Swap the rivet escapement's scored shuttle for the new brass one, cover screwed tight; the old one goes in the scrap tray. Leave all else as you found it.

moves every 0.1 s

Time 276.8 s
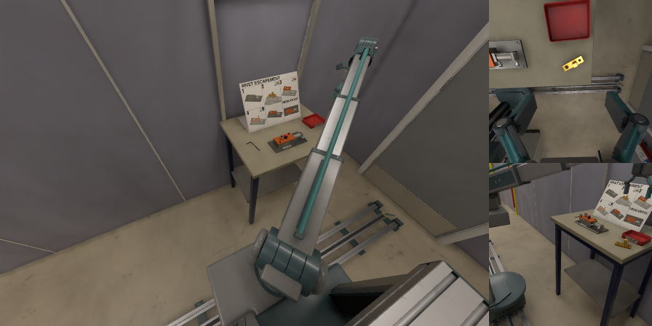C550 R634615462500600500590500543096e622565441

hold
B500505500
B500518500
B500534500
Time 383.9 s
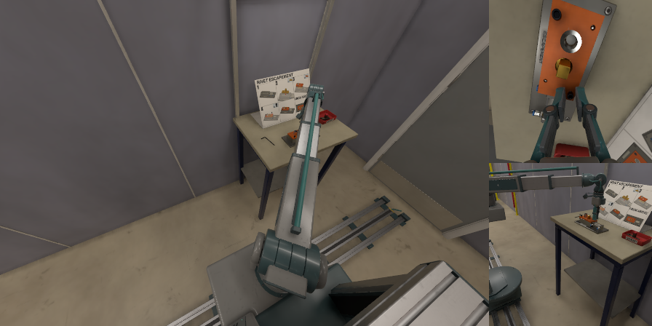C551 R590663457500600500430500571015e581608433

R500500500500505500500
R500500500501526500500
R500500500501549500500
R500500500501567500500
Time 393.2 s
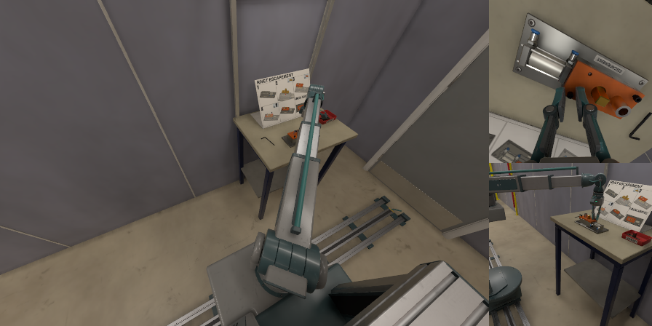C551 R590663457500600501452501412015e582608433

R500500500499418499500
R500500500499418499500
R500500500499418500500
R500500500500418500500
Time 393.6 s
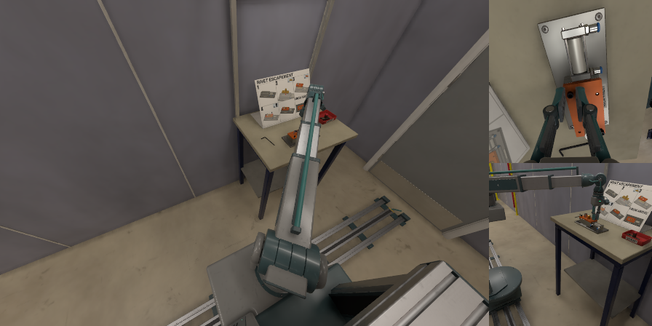C551 R590663457500600500539500408015e581608433

R500500500500418500500
R500500500500419500500
R500500500499419500500
R500500500499418499500
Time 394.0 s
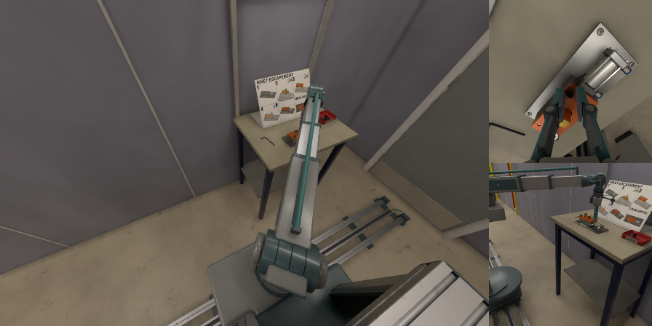C551 R590663457500600500596500473015e582608433

R500500500500418499500
R500500500500418500500
R500500500500418500500
R500500500500418500500
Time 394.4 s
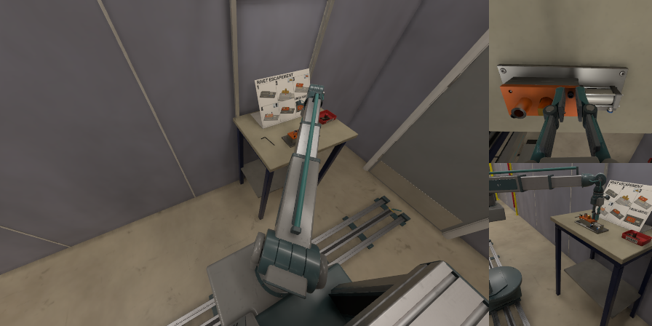C551 R590663457500600500587500550015e582608433

R500500500500419499500
R500500500500419499500
R500500500499419499500
R500500500499418500500
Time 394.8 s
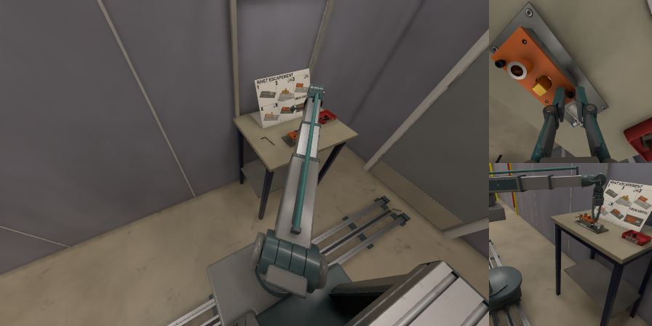C551 R590663457501600500504500600015e581608433

R500500500499418500500
R500500500500422500492
R500500500500444500500
R500500500500473500500
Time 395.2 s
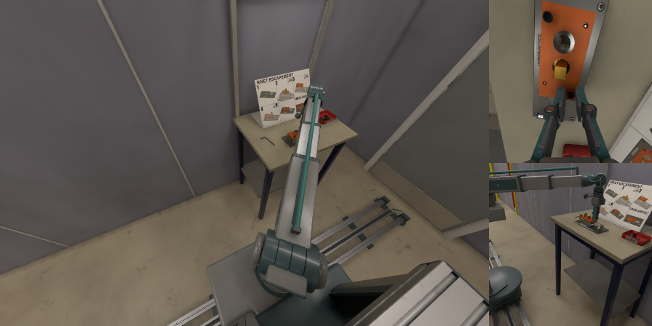C551 R590663457500600500437500578014e582608433

R500500500500513500500
R500500500500545500500
R500500500500567500500
R500500500500576500497
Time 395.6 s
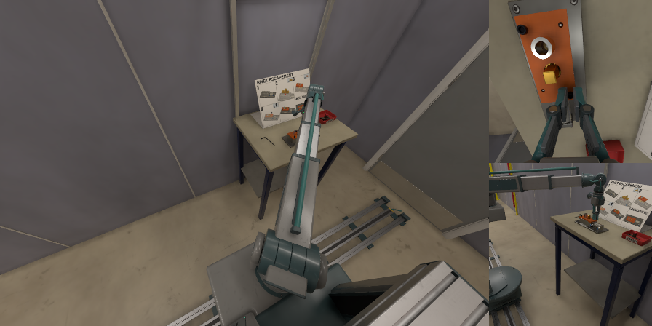C551 R590663457500600500474500596009e582608433

R500500500500579500500
R500500500501581500500
R500500500501581500500
R500500499501581500500
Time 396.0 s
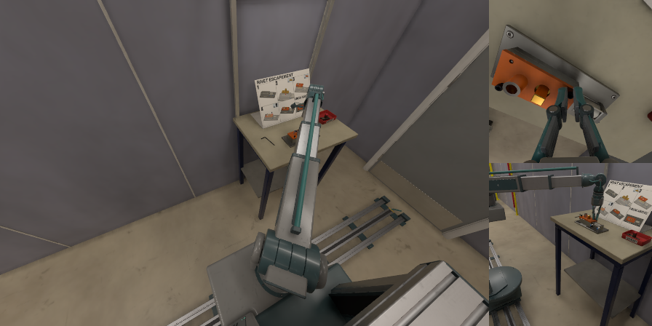C551 R590663457500600501558499582008e581608433

R500500499500581500500
R500500499500581501500
R500499499500581501500
R500499499500581501500
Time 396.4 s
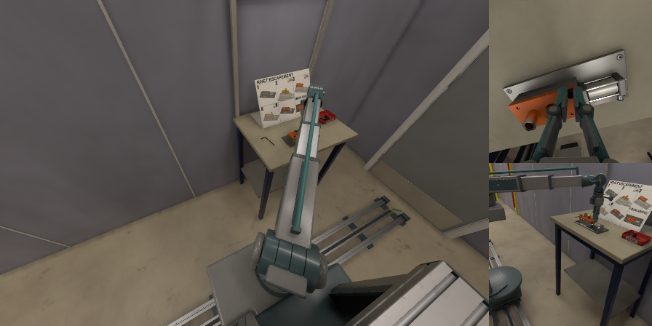C551 R590663457500600501598499517008e581608433

R500499499500581500500
R500499499500581500500
R500499499500581500500
R500499499500581501500
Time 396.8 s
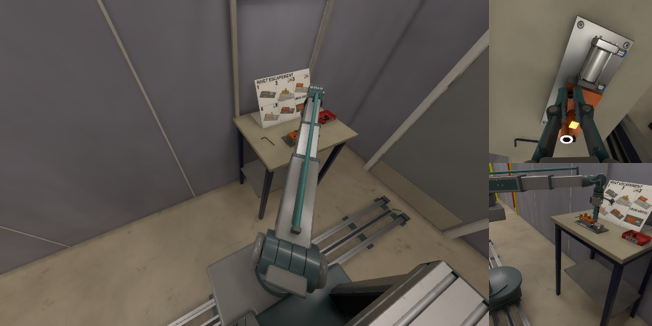C550 R593660457501600500568500426008e584605434

R500499499501581501500
R500499499501581500500
R499499499501581500500
R499499500500581500500
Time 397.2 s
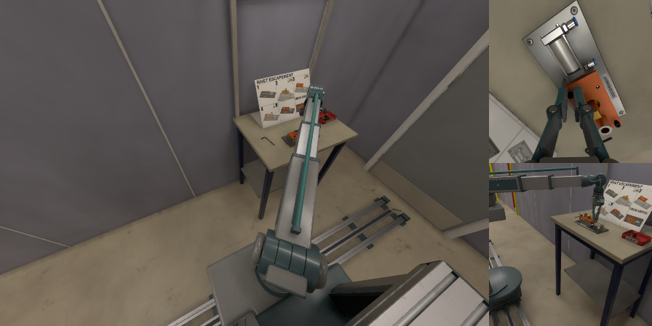C550 R593660457501600500497500400008e584605433

R499499500500581501500
R500499500500581501500
R500499500501581501500
R500499500501577500500
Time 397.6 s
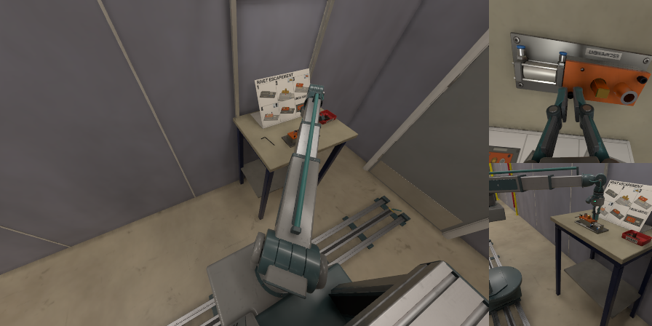C551 R590663457500600500420500440008e582609433

R500499500501557500500
R500499500500533500500
hold
hold
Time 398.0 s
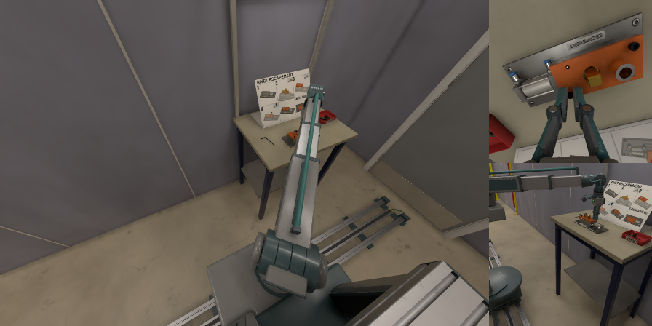C551 R590663457500600500401500485008e582609433

hold
hold
R500499500500475500507
R500498500500450500500
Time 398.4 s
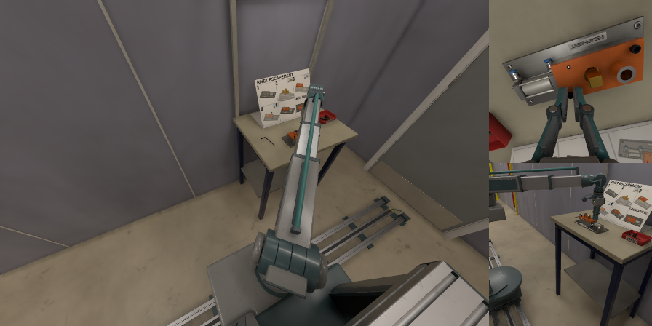C551 R590663457500600500403500474008e582609433

R500498500500430500500
R499498500500423500500
R500500500500420500500
R500500500500419500500
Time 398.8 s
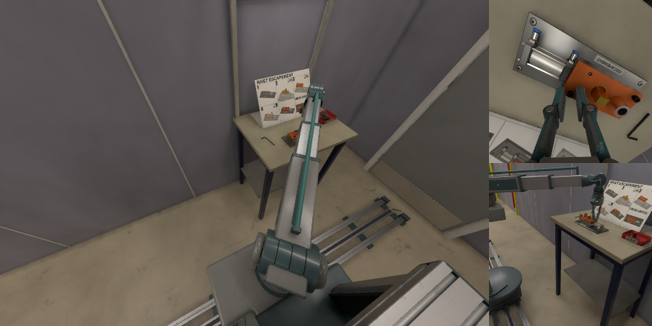C551 R590663457500600500445500417015e582608433

R500500500500419499500
R500500500500419499500
R500500500500419499500
R500500500499419500500
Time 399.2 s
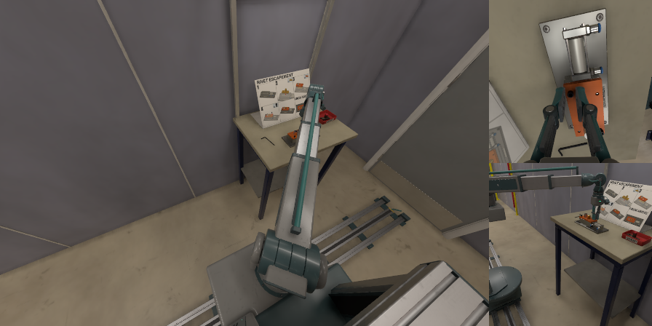C551 R590663457501600501541500409015e581608433

R500500500499419500500
R500500500499418500500
R500500500500418500500
R500500500500418500500
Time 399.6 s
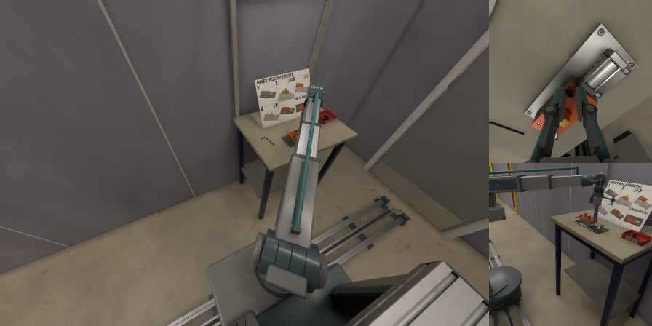C551 R590663457500600500593500464015e582608433

R500500500500419500500
R500500500500419499500
R500500500500419499500
R500500500500419499500
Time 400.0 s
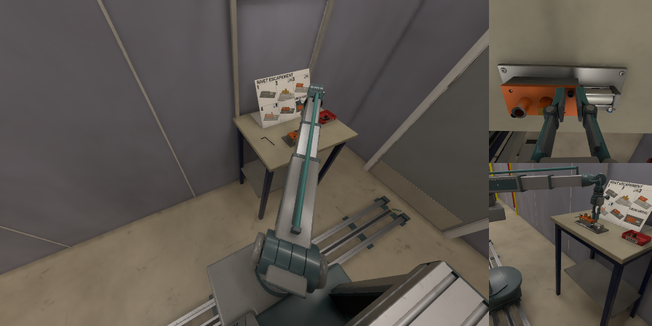C551 R590663457500600500580499559015e582608433

R500500500500419500500
R500500500499418500500
R500500500499418500500
R500500500500418499500
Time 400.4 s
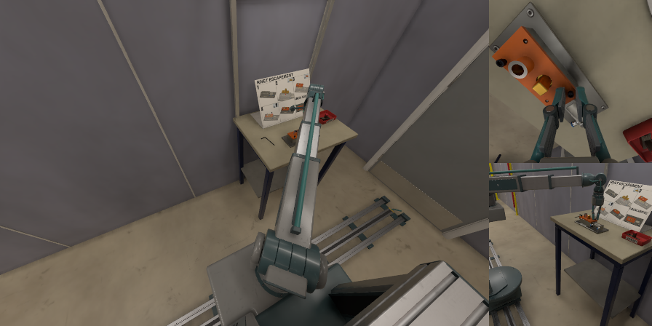C551 R590663457500600500504500600015e582608433

R500500500500419500500
R500500500500423500492
R500500500500445500500
R500500500500473500500
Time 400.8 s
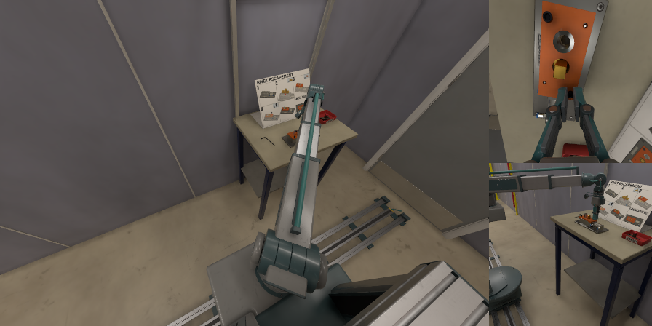C551 R590662457500600500434500575008e582608433

R500500500500513500500
R500500500500545500500
R500500500500567500497
R500500500500576500500
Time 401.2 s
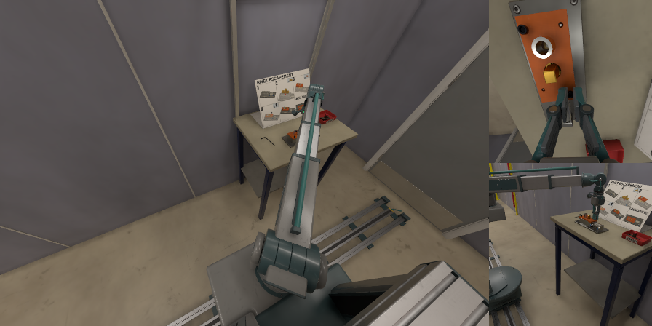C551 R590662457500600500464500593008e582608433

R500500500500579500500
R500500500500580500500
R500500500500581500500
R500500500501581500500
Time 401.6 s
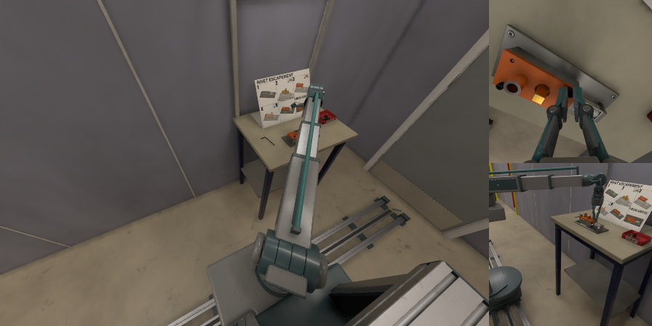C551 R590663457500600500558500582008e582608433

R500500500501581500500
R500500500501581500500
R500500500500581501500
R500500500500581501500
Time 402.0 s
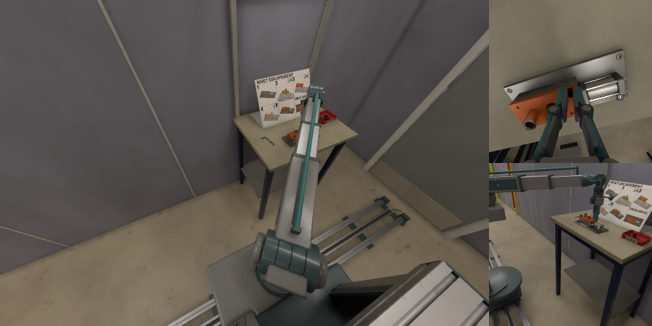C551 R590663457500600500600500507008e581608433

R500500500500581501500
R500500500500581500500
R500500500500581500500
R500500500500581500500
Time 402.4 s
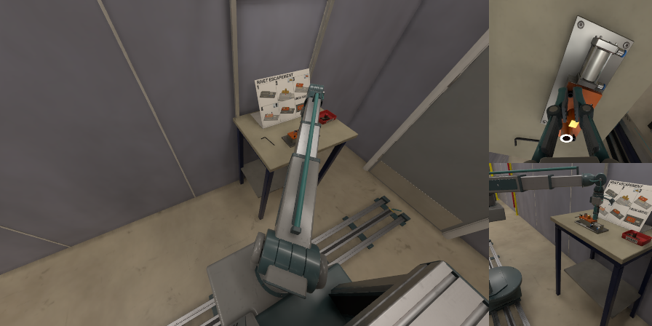C551 R590663457500600500568500427008e582608433

R500500500501581500500
R499500500501582500500
R499500500501582500500
R499500500500581501500
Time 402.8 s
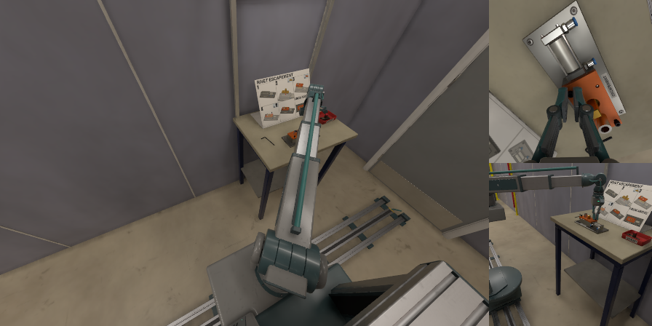C551 R590663457501600500485500401008e581608433

R500500500501581501500
R500500500501581501500
R500500500501581500500
R500500500500577500500
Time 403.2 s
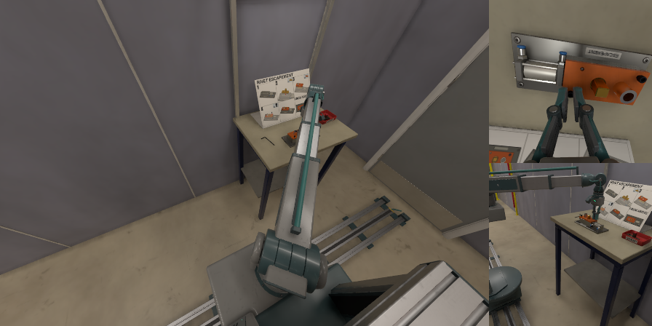C551 R590663457500600500414501449008e582608433

R499500500500557500500
R499500500500530500507
R500500500500491500500
R500500500500457500500
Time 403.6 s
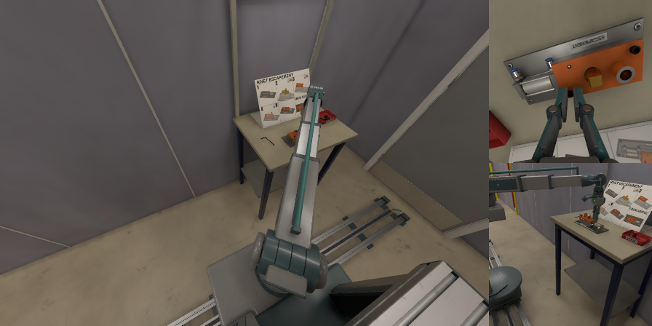C551 R589663457501600500403501474012e581608433

R500500500500434500500
R500500500500424500500
R500500500500420500500
R500500500500419500500
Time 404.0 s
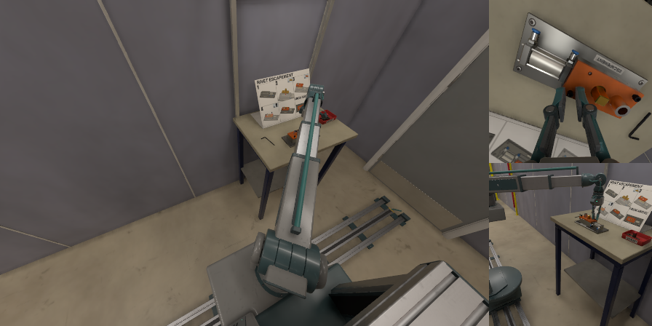C551 R589663457500600501453501412015e581608433

R500500500499419500500
R500500500499419500500
R500500500500418499500
R500500500500418500500
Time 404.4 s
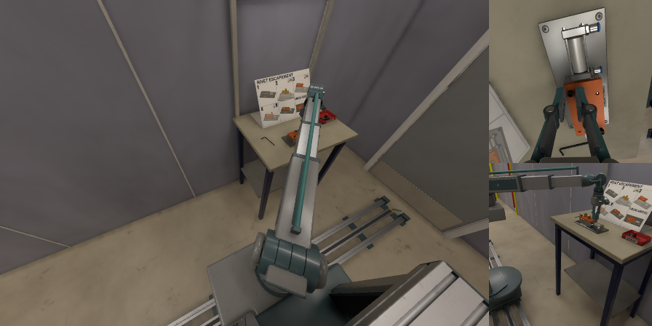C551 R590663457500600500540500408015e582608433

R500500500500418500500
R500500500500418500500
R500500500500418499500
R500500500500418499500
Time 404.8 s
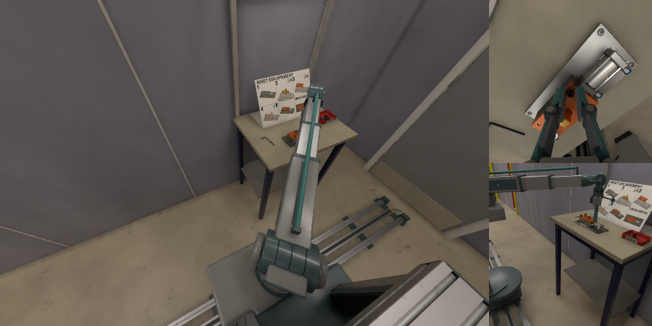C551 R590663457500600501597500474015e582608433

R500500500500419499500
R500500500499419500500
R500500500499419500500
R500500500499418500500
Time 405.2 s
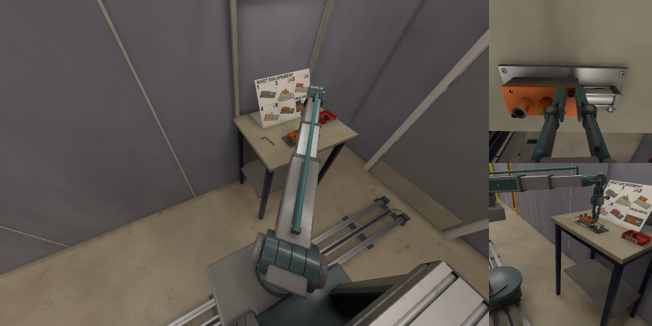C551 R590663457500600500581500559015e582608433

R500500500500418500500
R500500500500418500500
R500500500500418500500
R500500500500418499500
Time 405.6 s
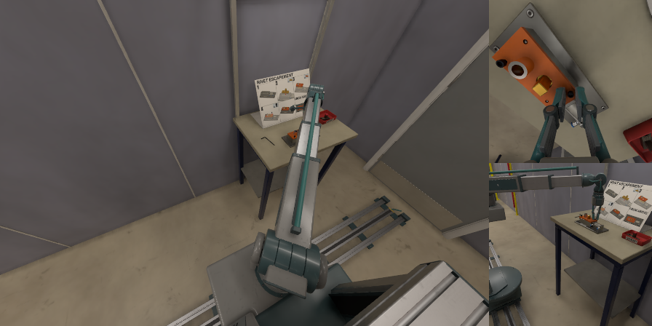C551 R590663457500600500504500600015e582608433

R500500500500418499500
R500500500500423500493
R500500500500445500500
hold
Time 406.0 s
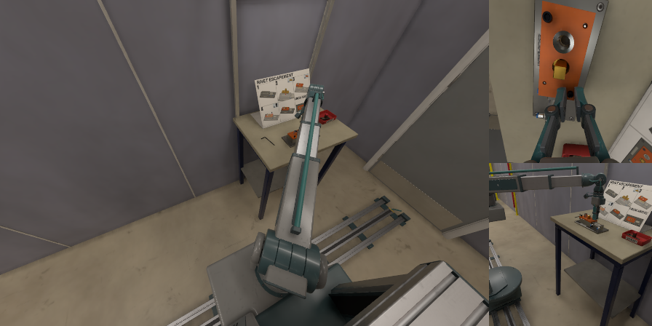C551 R590663457500600500434500575009e581608433

hold
R500500500500496500497
hold
hold
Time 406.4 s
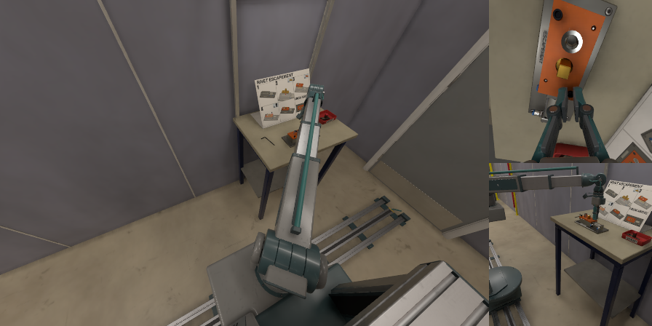C551 R590663457500600500429500571008e581608433

hold
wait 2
R500500500500525500497
R500500500500550500500
R500500500500570500500
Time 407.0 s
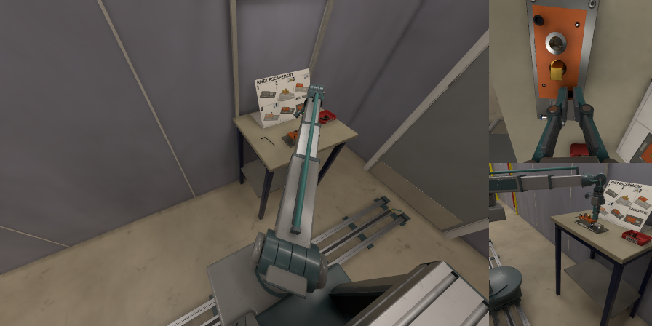C551 R590663457500600500454500589008e581608433

R500500500500577500500
R500500500500580500500
R500500500500581500500
R500500500501581500500
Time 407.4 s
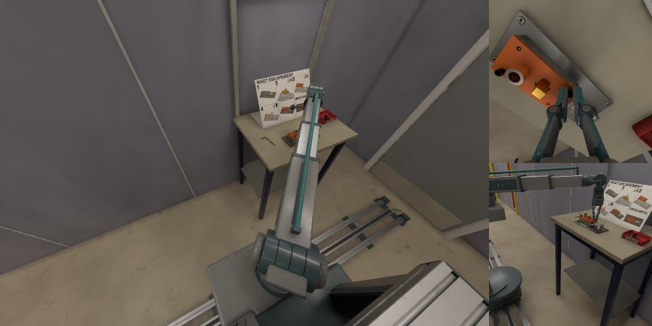C551 R590663457501600500538500592008e581608433

R500500500501581500500
R500500500501581500500
R500500500500581501500
R500500500500581501500
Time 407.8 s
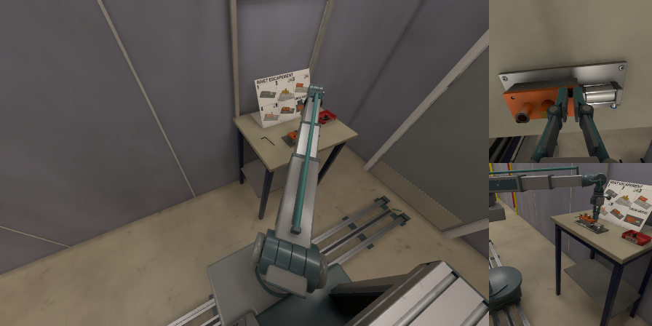C551 R590663457501600500592499539008e581608433

R500500500500581501500
R500500500500581500500
R500500500500581500500
R500500500501581500500
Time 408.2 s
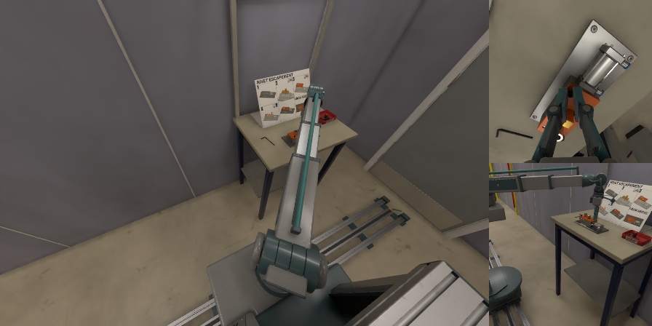C551 R590663457500600500582500443008e582608433

R500500500501581500500
R500500500501581500500
R500500500500581500500
R499500500500581500500
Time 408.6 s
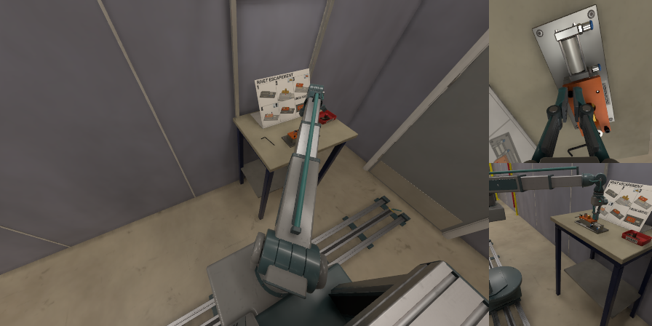C551 R590663457501600500507500400008e581608433

R499500500501581500500
R499500500501581500500
R500500500501581500500
R500500500501581501500
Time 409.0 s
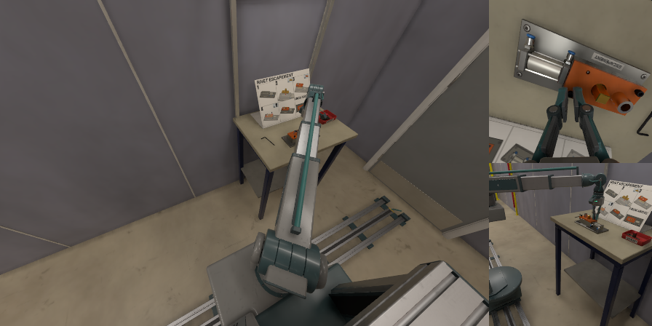C551 R590663457501600500427501431008e581608433

R500500500501578501500
R500500500501558500500
R500500500500481500500
hold
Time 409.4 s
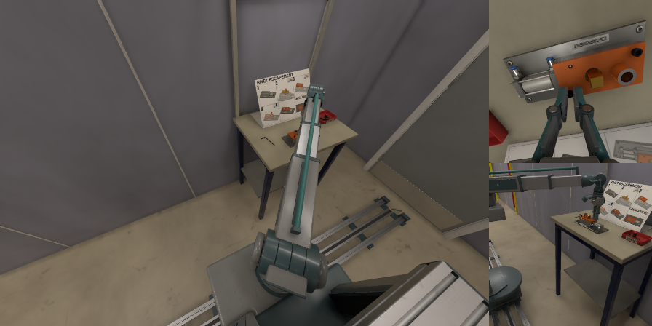C551 R590663457500600501405501469008e581608433

hold
hold
hold
R500500500500497500510
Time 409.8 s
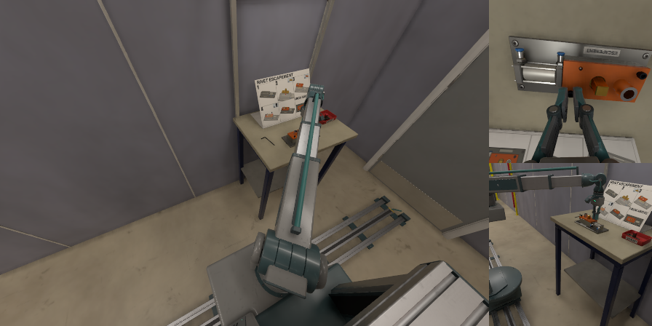C551 R590663457500600500417500444008e582608433

R500500500500498500507
hold
hold
hold
hold
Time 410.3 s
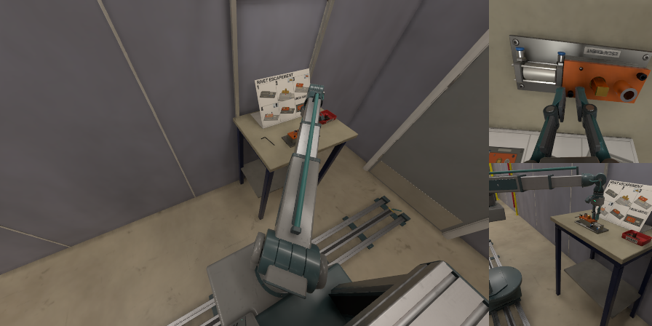C551 R590663457500600500418500443015e582608433

R500497500500492500500
R500490500499475500500
R500484500499457500500
R500479500499444500500
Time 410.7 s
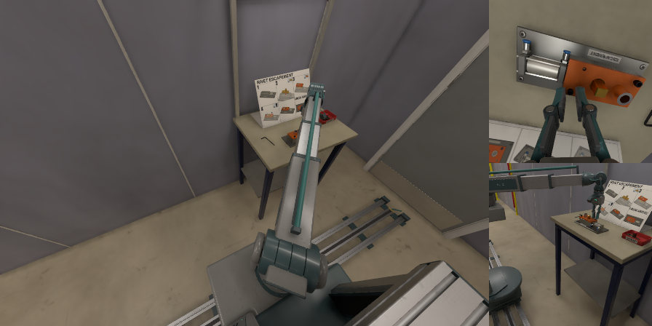C551 R590661457500600500427500432015e582606433

R498479497500438500500
R493483491500435500500
R488489484500434500500
R483494477500433500500
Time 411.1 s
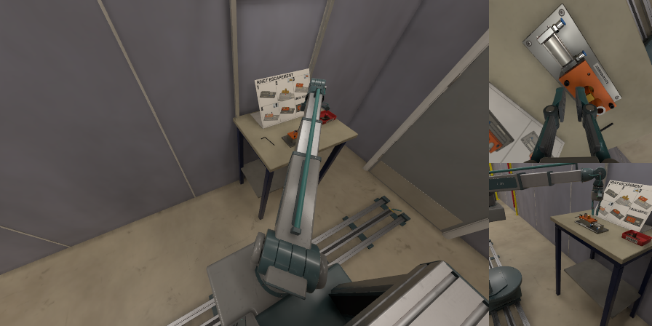C551 R588655455500600500494500400015e580601431

R480497473499433500500
R478500470499433500500
R477501470499433500500
R477501469500433500500
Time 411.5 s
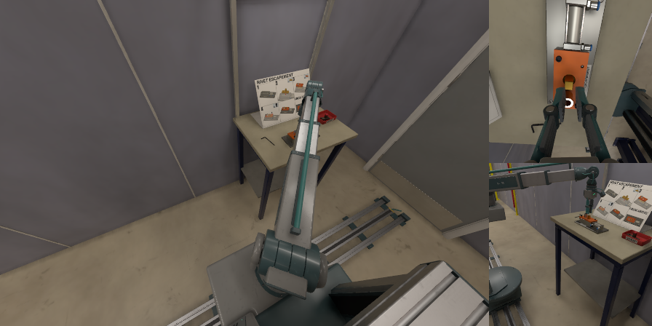C551 R582654447501600500555499417015e574601422

R478501470500436500500
R480501473500441500500
R484501479499453500500
R490500487499470500500
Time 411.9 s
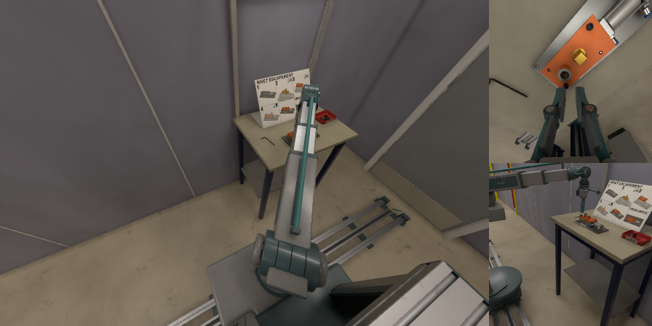C551 R575654437501600500597499477015e568601413

hold
hold
hold
hold
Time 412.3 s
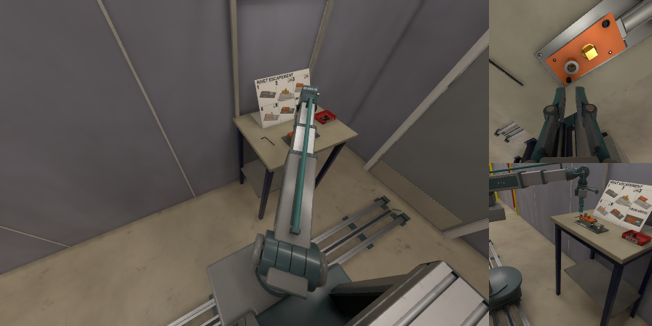C551 R574654435501600500599499490015e567601412

hold
R501506501500486501500
R501511501500471501500
R502516502500458501500
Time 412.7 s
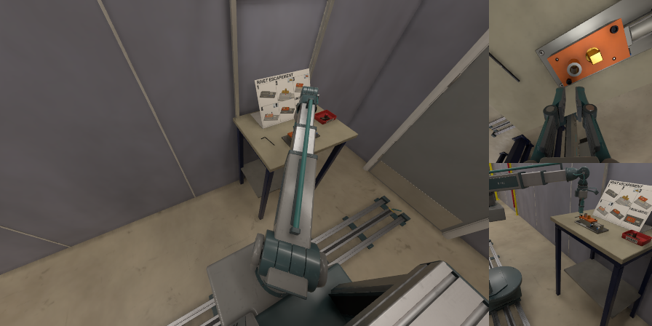C551 R574656435500600500600500507015e567603412

R501518502500452500500
R501517502500452500500
R501514501500456500500
R501510501500469500500
